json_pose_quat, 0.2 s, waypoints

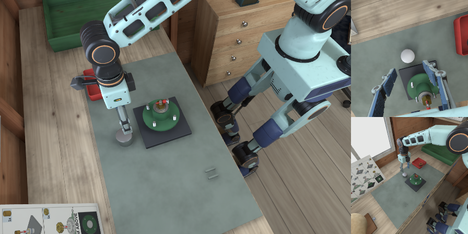R 653 34 151, -1 0 -100, 0 -100 0, 74. Base. Camera 651 424 748, -21 -48 -85, -93 35 3
{"arm": {"position": [0.653, 0.034, 0.151], "rotation": [0.001, 1.000, 0.000, -0.003], "gripper": 0.074}, "base": [0.000, 0.000, 0.000]}

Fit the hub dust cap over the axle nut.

{"arm": {"position": [0.664, 0.035, 0.126], "rotation": [0.000, 1.000, -0.008, 0.000]}, "base": [0.000, 0.000, 0.001]}
